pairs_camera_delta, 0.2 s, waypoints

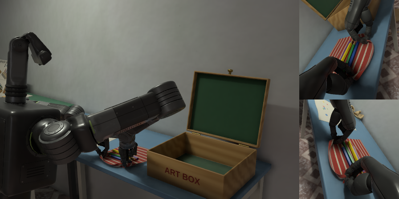R -106 278 1349, 1 97 25, -5 -25 97, 0, tips 17 46 121, 24 57 125, 5 52 122, -10 41 57, -22 41 52. L -224 254 1449, 2 97 25, -99 6 -14, 0, tips 18 -50 120, 27 -57 125, 5 -44 119, -10 -41 57, -21 -41 52. Base. Camera 615, -1 -97 -25

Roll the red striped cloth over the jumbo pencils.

R: position x=+1 y=+4 z=+0 rotation rx=-0.2 ry=+0.5 rz=+0.4 grip=+1 thumb thumb_x=+5 thumb_y=+32 thumb_z=-21 index index_x=-6 index_y=-23 index_z=-11 middle middle_x=+0 middle_y=-14 middle_z=-9 ring ring_x=+0 ring_y=+0 ring_z=+0 little little_x=+0 little_y=+0 little_z=+0 | L: position x=+0 y=+4 z=+2 rotation rx=-0.2 ry=-0.5 rz=+0.7 thumb thumb_x=+3 thumb_y=-31 thumb_z=-21 index index_x=-8 index_y=+23 index_z=-11 middle middle_x=+0 middle_y=+8 middle_z=-5 ring ring_x=-1 ring_y=+0 ring_z=+0 little little_x=+0 little_y=-1 little_z=-1 | base forward=+0 left=-1 turn_left=+0.0
